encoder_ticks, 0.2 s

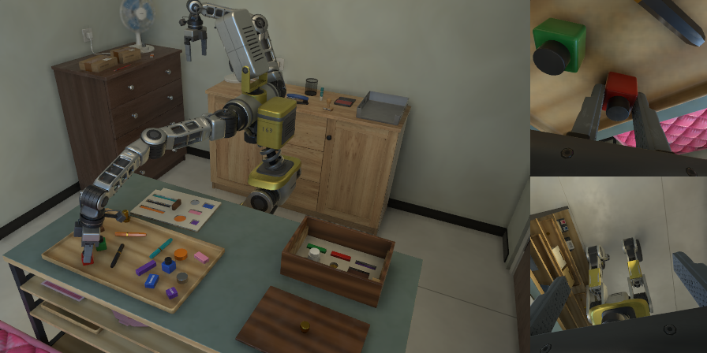R joints 156 15 -126 72 -29 103 -137, 390 -103 1246, 0 0 -100, 0 -100 0, 110. L joints 95 63 108 36 84 70 126, 189 820 866, 18 19 -96, -72 69 0, 30. Torso joints 357. Base. Camera -704 1466 1747, 36 -78 -51, -90 -44 4
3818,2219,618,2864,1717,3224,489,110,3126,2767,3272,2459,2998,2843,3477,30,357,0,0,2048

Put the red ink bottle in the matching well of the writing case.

3819,2220,618,2864,1717,3223,488,110,3161,2759,3230,2470,2999,2860,3476,21,357,0,0,2048
